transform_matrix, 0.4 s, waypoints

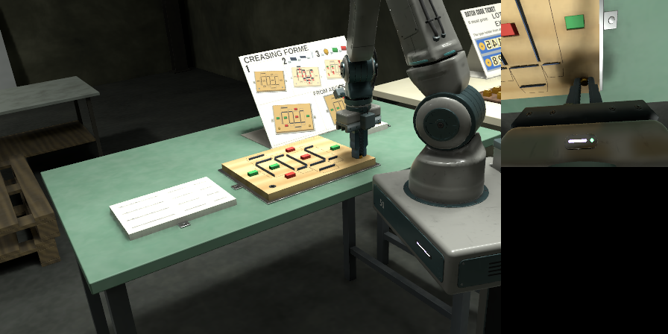R 140 -292 37, 0 -1 -100, -94 -35 1, 14. Base. Camera 554 857 517, -10 -92 -38, -98 15 -10
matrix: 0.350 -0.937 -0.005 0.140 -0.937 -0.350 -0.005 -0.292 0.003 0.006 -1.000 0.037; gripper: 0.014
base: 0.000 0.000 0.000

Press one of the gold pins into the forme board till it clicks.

matrix: 0.351 -0.937 -0.006 0.140 -0.937 -0.351 -0.006 -0.292 0.003 0.008 -1.000 0.036; gripper: 0.028
